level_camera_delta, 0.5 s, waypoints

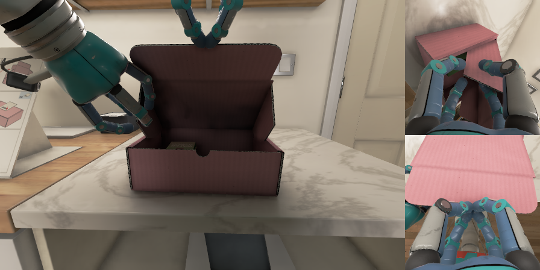R 4 -64 234, -2 96 27, 72 20 -66, 2, tips 0 -8 119, 9 0 120, 0 7 121, -7 0 120. L -108 36 281, 29 68 68, -74 -29 61, 28, tips 0 21 123, 22 0 123, 0 -21 123, -24 0 122. Base. Head 4 14. Camera 161, 0 24 97, 100 0 0

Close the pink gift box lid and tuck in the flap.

R500501500500500500498t500510494i482500488m500482486r518500486 L501496477483493493501t500501500i499500500m500499500r496500501 B500500500
